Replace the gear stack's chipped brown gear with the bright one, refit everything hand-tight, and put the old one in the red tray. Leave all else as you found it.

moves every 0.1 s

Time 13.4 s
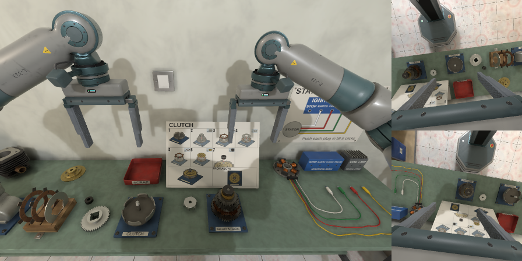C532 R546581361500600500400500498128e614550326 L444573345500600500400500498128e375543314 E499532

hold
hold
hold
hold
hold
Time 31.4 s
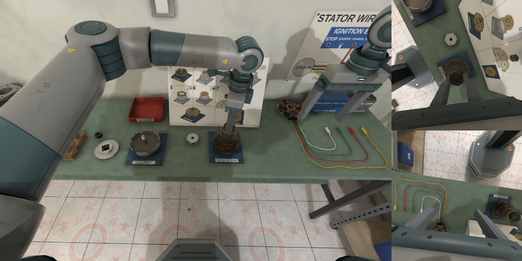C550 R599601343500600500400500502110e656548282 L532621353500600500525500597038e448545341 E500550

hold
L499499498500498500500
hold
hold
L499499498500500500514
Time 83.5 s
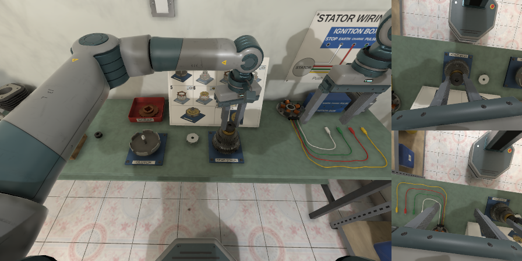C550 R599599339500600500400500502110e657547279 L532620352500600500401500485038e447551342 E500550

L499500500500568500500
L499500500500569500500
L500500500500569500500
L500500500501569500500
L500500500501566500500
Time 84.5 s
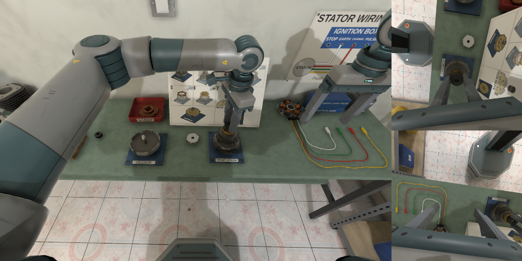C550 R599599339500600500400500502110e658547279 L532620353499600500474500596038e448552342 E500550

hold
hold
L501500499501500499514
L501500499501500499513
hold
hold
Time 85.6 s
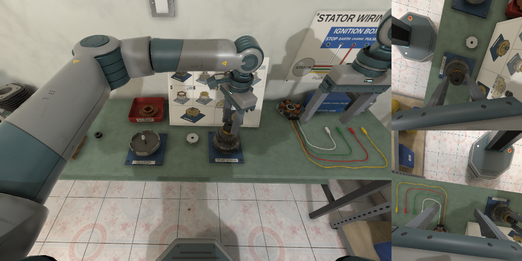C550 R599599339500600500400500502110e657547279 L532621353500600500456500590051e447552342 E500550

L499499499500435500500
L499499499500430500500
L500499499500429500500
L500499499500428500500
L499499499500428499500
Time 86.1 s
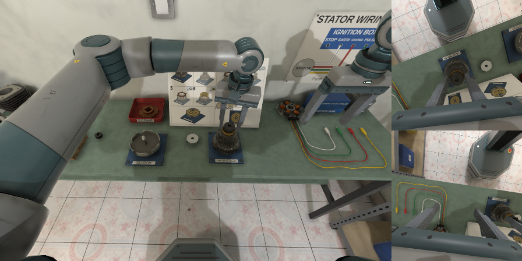C550 R599600339500600500400500502110e657548279 L532621353499600500401499513051e448552342 E500550

L499499499500428499500
L499499499500429500500
L499499499500429500500e503497500
Re500504501 L499499499500429500500
L499498499501428500500e502497500
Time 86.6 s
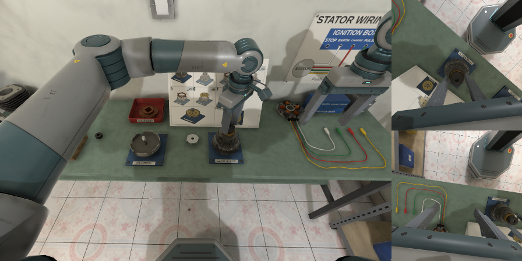C550 R599600339500600500400500502110e657548279 L532622353500600500439500421051e448552342 E500550

L499499498500428500500
L499498499500428500500
L499500499500428500500
L499499499501428500500e501497499
L499499499501428500500
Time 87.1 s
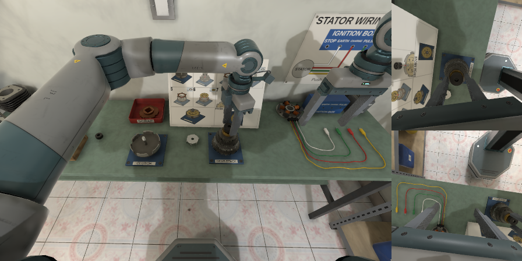C550 R599601339500600500400500502110e657548279 L532622353500600500538500408051e448551342 E500550

L499499499500429500500
L499498499500429500500
L499498499500428500500
L499499499500428500500
L499499499500428500500
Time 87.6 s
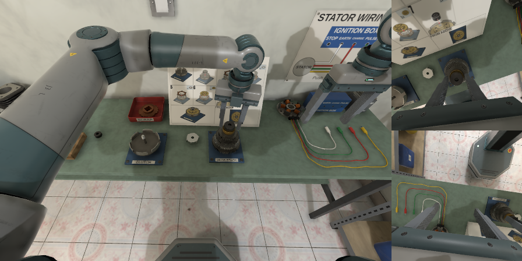C550 R599598339500600500400500502110e657548279 L532620353500600500599500487051e448548342 E500550

L499499499501429500500
L499499499501429500500
L499499498500428500500
L499499498500430500500
L499499499500441500500
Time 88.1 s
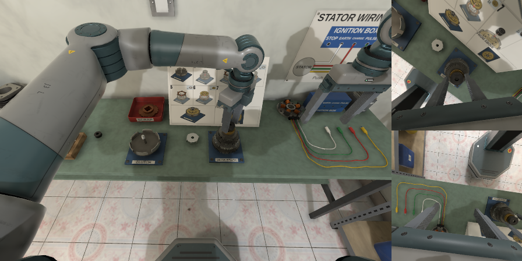C550 R599598339500600500400500502110e657548279 L532620352500600500562500579051e448546341 E500550

L499499499500456500500
L499499499500474500500
hold
hold
hold
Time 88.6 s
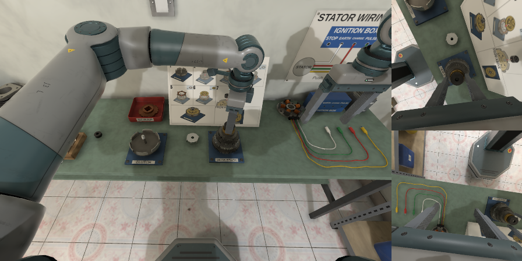C550 R599598339500600500400500502110e657548279 L532620352500600500526500597051e448545341 E500550

hold
L499499499500500500460
L499499499500500500460
L499499498500500500462
hold
L499499498500501500500
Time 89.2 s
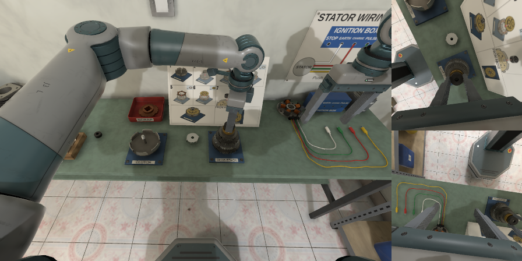C550 R599598339500600500400500502110e657548279 L532620353500600500525500597038e448545341 E500550

L499500498500508500500
L499501498500519500500
L499501498500537500500
L499501499500554500500
L499501499500566500500
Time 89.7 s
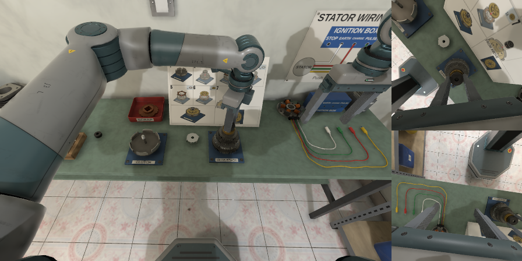C550 R599598339500600500400500502110e657548279 L532620353500600500557500582038e448546341 E500550

L499501499500571500500
L499501499500572500500
L499500499500572500500
L499500499500573500500
L499500499500573500500
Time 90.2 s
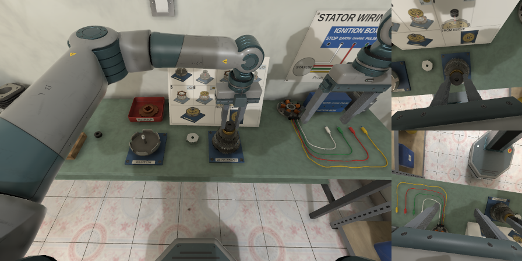C550 R599598339500600500400500502110e657548280 L532620353500600500600500493038e448548342 E500550

L500500499500572500500
L500500499500572500500
L500500499500572500500
L500500499500572500500
L500500499500572500500
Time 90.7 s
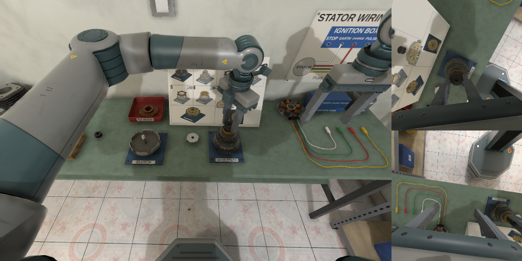C550 R599598339500600500400500502110e657548279 L532620353500600500544500410038e448549342 E500550

L500500498500572500500
L500500498500572500500e502500500
L500500498500572500500
L500500498500573500500
L500500498500573500500
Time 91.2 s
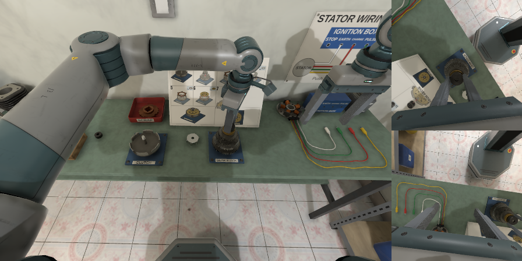C550 R599599339500600500400500502110e658548279 L532621353500600500444500417038e447550342 E500550

L500500498500572500500
L500500498500572500500
L500500498500572500500
L500500498500572500500
L500499498500572500500
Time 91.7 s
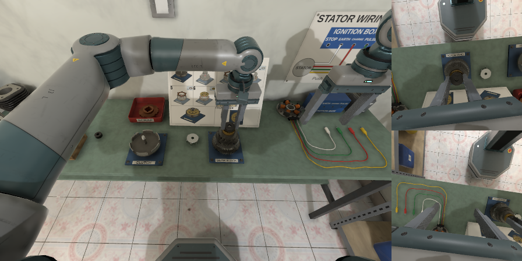C550 R599599339500600500400500502110e657548279 L532621353500600500400500506038e447551342 E500550

L500499498500572500500
L500499498500573500500
L499499498500570500500
L499499498500559500500
L499499498500545500500
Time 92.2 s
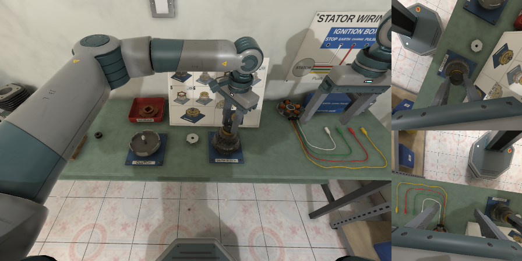C550 R599599339500600500400500502110e657548279 L532621353500600500452500588038e447552342 E500550

L499499498500527500500
hold
hold
hold
hold
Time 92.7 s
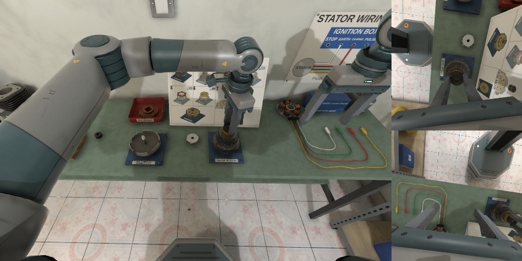C550 R599599339500600500400500502110e657548279 L532621353500600500474500597038e447552342 E500550

L499499498500500500515
L499499498500500500513
hold
hold
L499499500500498500500
L499499500500492500500
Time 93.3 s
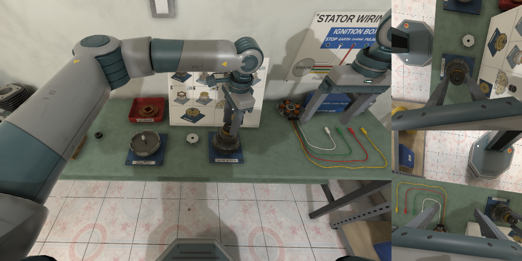C550 R599599339500600500400500502110e657548279 L532621353500600500474500596053e448552342 E500550

L499499499500481500500
L499499499500463500500
L499499499501446500500
L499499499501435500500
L499499499500430500500
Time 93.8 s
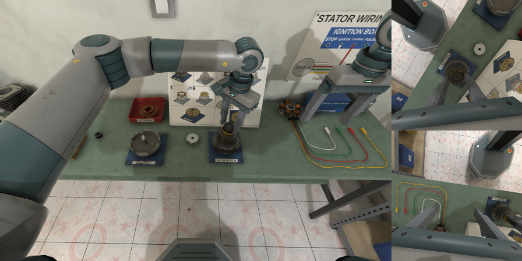C550 R599599339500600500400500502110e657548279 L532621353500600500427500568051e448552342 E500550

L499499499500429499500
L499499499500428499500
L499499499500428500500
L499499499500428500500
L500499499500429500500
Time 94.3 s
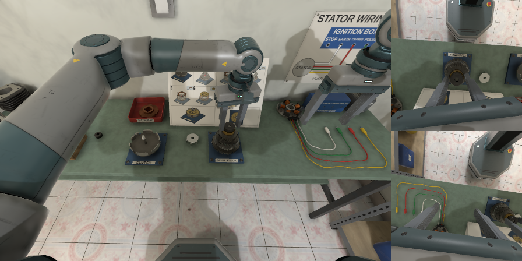C550 R599599339500600500400500502110e657548279 L532621353500600500404500471051e448552342 E500550

L500499499500429500500
L499499499500428500500e502496500
L499499499500428500500
L499499499501428500500
L499499498501429500500
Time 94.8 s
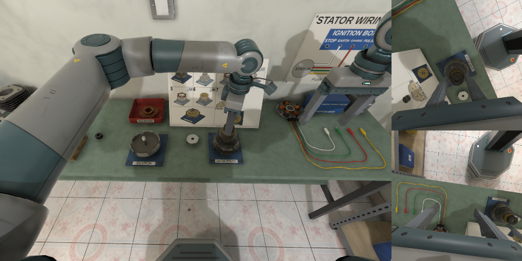C550 R599601339500600500400500502110e657548279 L532623353500600500477500403051e448552342 E500550

L499499499500429500500
L499499499500428499500
L499499499500428499500
L499499499500428500500
L499499499500428500500
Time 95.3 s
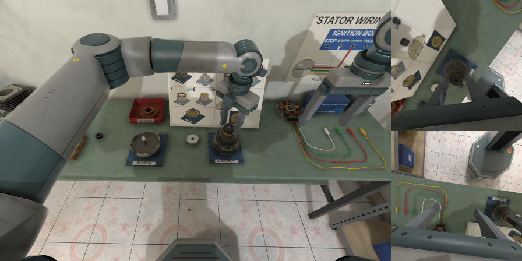C550 R599601339500600500400500502110e657548279 L532623353500600500572500431051e447551342 E500550

L499499499500428500500
L499499499500429500500e502495499
Re499504502 L499499499500429500500
L499499499500428500500
L499498499500428500500
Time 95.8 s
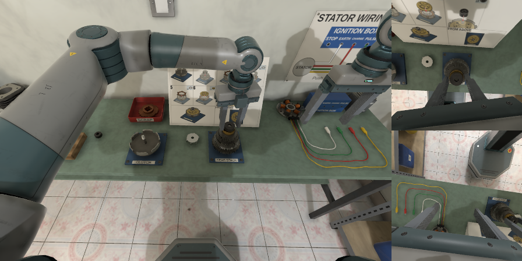C550 R599599339500600500400500502110e657548279 L532621353500600500596500528051e447547341 E500550

L499499498500428500500
L499499499500431500500
L499499499500442500500
L499499499500456500500
L499499499500474500500
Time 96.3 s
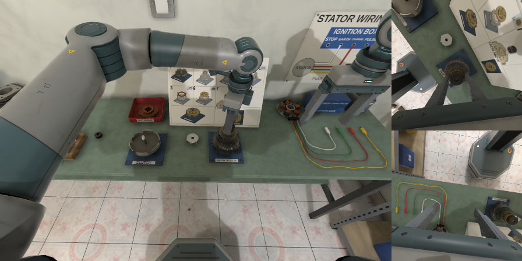C550 R599599339500600500400500502110e657548279 L532621353500600500536500593051e448546341 E500550

hold
L499499499500496500500
hold
hold
hold
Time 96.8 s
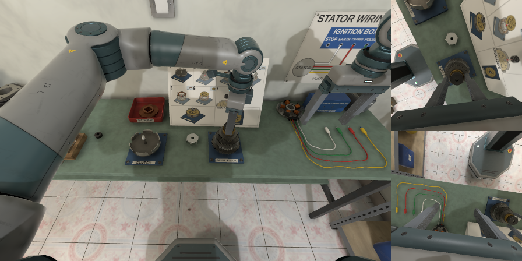C550 R599599339500600500400500502110e657548279 L532621353500600500526500597051e448546341 E500550

L499499499500500500460
L499499499500500500460
L499499499500500500462
hold
L499499499500504500500
L499500499500512500500
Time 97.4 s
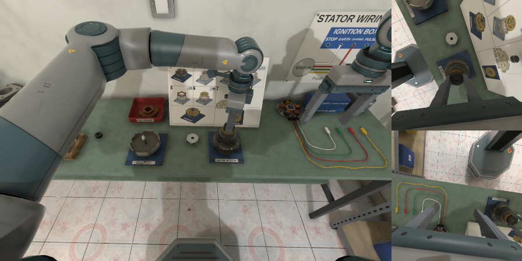C550 R599599339500600500400500502110e657548279 L532621353500600500526500596038e448546341 E500550

L499500499500528500500
L499500499500546500500
L499500499500561500500
L499500499500568500500
L499500499500571500500
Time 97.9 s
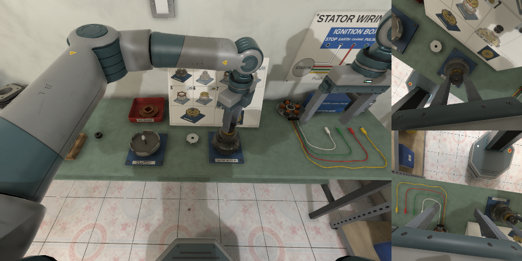C550 R599599339500600500400500502110e657548279 L532621353500600500579500561038e448547342 E500550

L499500499500571500500
L499500499500572500500
L499500499500572500500
L499500499500572500500
L500500499500572500500
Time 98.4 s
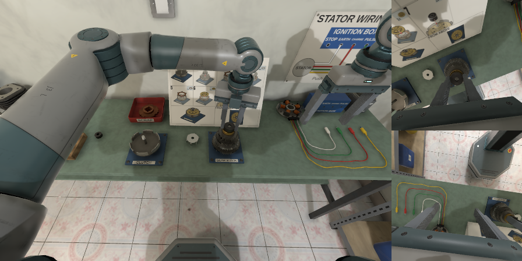C550 R599599339500600500400500502110e657548279 L532621353500600500593500462038e448549342 E500550

L500500499500572500500
L500500499500572500500
L500500499500572500500
L500500499500572500500
L500500499500572500500
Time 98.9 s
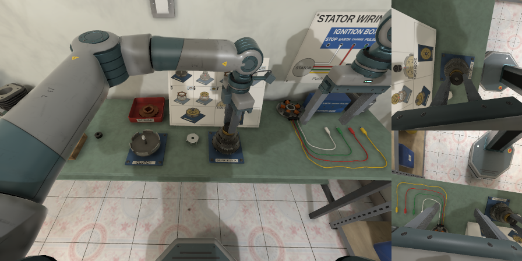C550 R599599339500600500400500502110e658548279 L532621353500600500513500401038e448550342 E500550

L500500498500572500500
L500500498500572500500
L500500498500572500500
L500499498500572500500
L500499498500572500500
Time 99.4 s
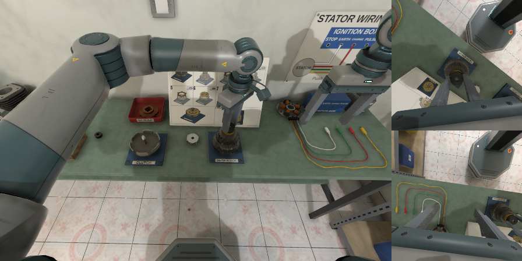C550 R599599339500600500400500502110e657548279 L532622353500600500421500439038e447551342 E500550

L500499498500572500500
L500499498500572500500
L500499497500571500500
L500499497500571500500
L499499497500572500500
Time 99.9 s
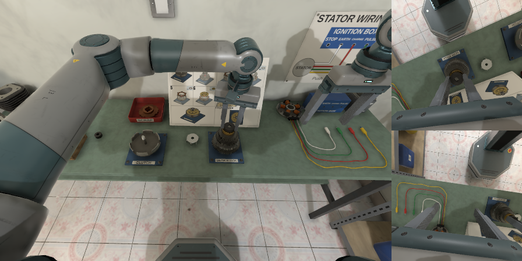C550 R599599339500600500400500502110e657548279 L532622353500600500407500537038e447552342 E500550

L499499498500572500500
L499499498500565500500
L499499498500552500500
L499499498500535500500
L499499498500519500500
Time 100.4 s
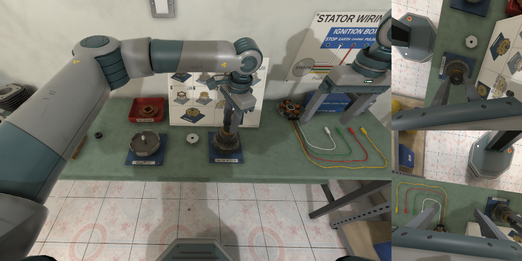C550 R599599339500600500400500502110e657548279 L532622353500600500467500595038e447552342 E500550

hold
hold
hold
hold
L499499498500500500514
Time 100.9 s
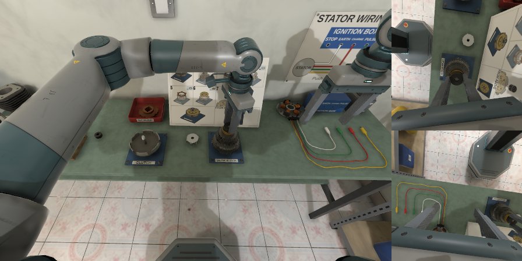C550 R599599339500600500400500502110e657548279 L532622353500600500474500597038e447553342 E500550

L499499498500500500513
hold
hold
L499499499500495500500
L499499499500487500500
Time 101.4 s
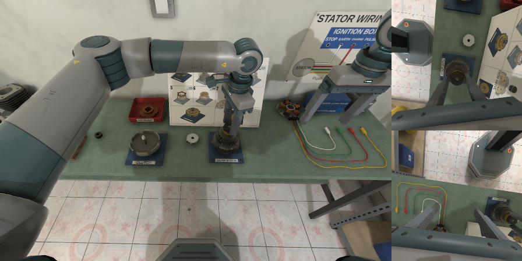C550 R599599339500600500400500502110e657548279 L532622352500600500472500596051e447553342 E500550

L499499499500472500500
L499499499500454500500
L499499499500440500500
L499499499500432500500
L499499499500429500500
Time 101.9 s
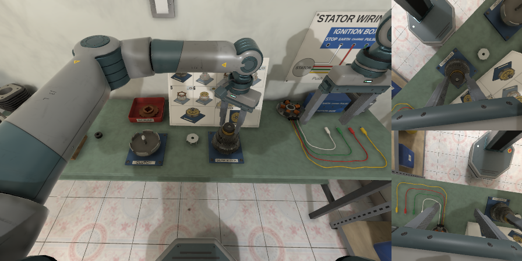C550 R599599339500600500400500502110e657548279 L532622352500600500415500552051e447552342 E500550

L499499499500428500500
L499498499500428500500
L499498499500428500500
L499499499500428500500
L499499499500428500500e503497500
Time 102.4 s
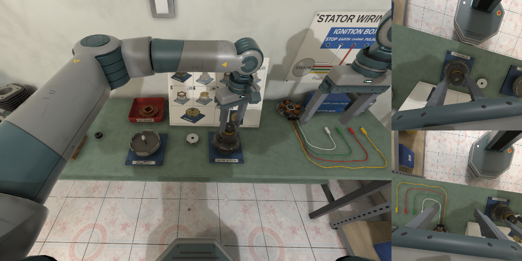C550 R599599339500600500400500502110e657548279 L532622352500600500412500452051e448552342 E500550

L499499499500429500500
L499499499500429500500
L499500499500429500500
L499499499500428500500
L499499499501428500500
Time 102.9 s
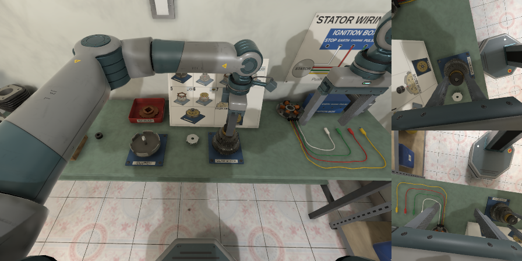C550 R599600339500600500400500502110e657548279 L532623353500600499497499400051e448552342 E500550

L499499499501428500500
L499499499501428500500
L499499499500428500500
L499499499500428500500e501496499
Re499503502 L499499499500429500500
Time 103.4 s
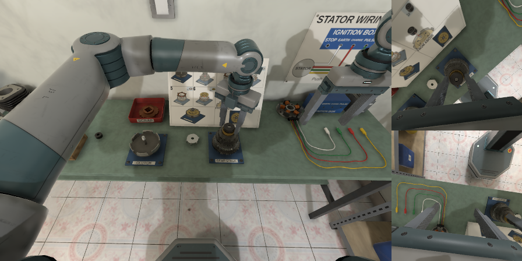C550 R599599339500600500400500502110e657547279 L532622353500600500585500448051e448550342 E500550

L499498499500429500500
L499497499501429500500
L499499499500428500500
L499500499500428500500
L499499499500428500500
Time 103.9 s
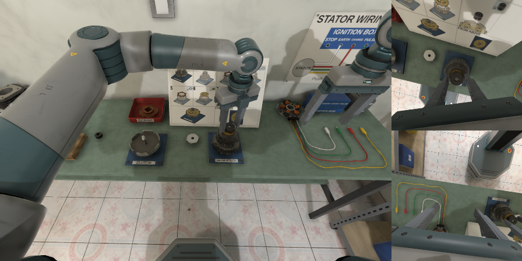C550 R599600339500600500400500502110e657548279 L532622353500600500588500547051e448548342 E500550

L499499499500428500500
L499499498500435500500
L499499499500448500500
L499499499500465500500
hold
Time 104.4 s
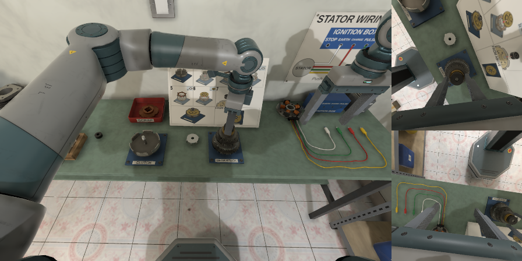C550 R599600339500600500400500502110e657548279 L532622353500600500529500596051e448546341 E500550

hold
hold
hold
hold
L499499499501500500460
L499499499501500500460
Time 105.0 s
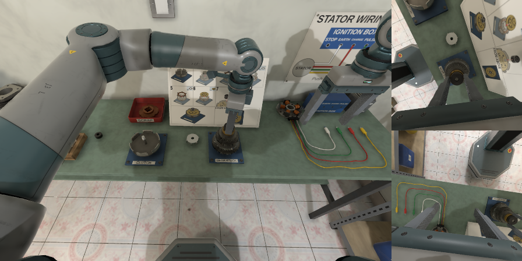C550 R599600339500600500400500502110e657548279 L532622353500600500526500597038e448546341 E500550

L499499499500500500460
L499499498500500500490
L499499499500504500490
L499500499500512500490
L499500499500527500500
L499501499500545500500
